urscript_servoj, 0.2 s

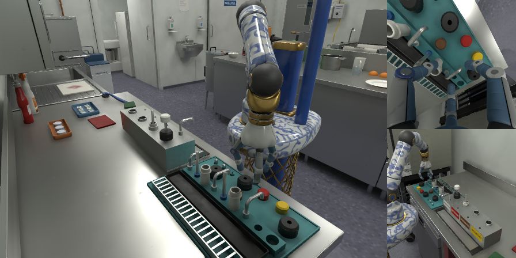R joints -9 32 29 92 -17 61 -56, 487 242 1037, 0 -1 -100, -16 99 -1, 60, tips 0 -38 147, 33 19 147, -33 19 147. Torso joints 586. Base. Camera 993 511 1429, -64 -63 -43, -70 72 -1
servoj([-0.1528, 0.5521, 0.5091, 1.6050, -0.3049, 1.0652, -0.9798])
rq_move(148)
set_thumb([0.000, -0.038, 0.147])
set_index([0.033, 0.019, 0.147])
set_middle([-0.033, 0.019, 0.147])
set_torso([0.586])
set_base([0.000, 0.000, 0.0000])

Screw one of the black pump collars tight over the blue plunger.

servoj([-0.2553, 0.6503, 0.5149, 1.4912, -0.3473, 1.0852, -0.9610])
